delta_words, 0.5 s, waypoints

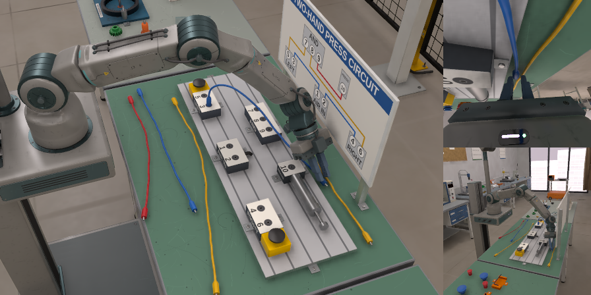R 286 1099 963, 38 79 -48, 79 0 62, 16. Camera 1928, 0 72 70, 100 0 0

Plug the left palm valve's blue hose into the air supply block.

R down 8 tipaway 0
